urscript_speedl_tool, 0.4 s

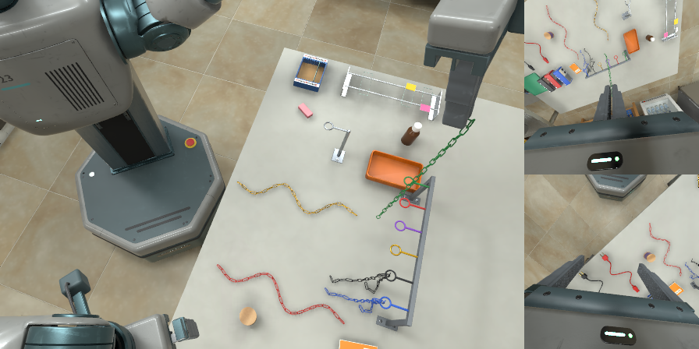R -179 619 -26, 0 100 0, 94 0 35, 128. L 221 342 227, 27 95 -16, 56 -2 83, 5. Camera 797, -1 92 40, 100 1 0

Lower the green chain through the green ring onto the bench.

speedl(in_tool([0.000, 0.000, 0.000, 0.00, 0.00, 0.00]), a=5) # right
rq_move(0) # right
speedl(in_tool([-0.024, 0.109, -0.032, -0.01, -0.03, 0.01]), a=5) # left
rq_move(255) # left
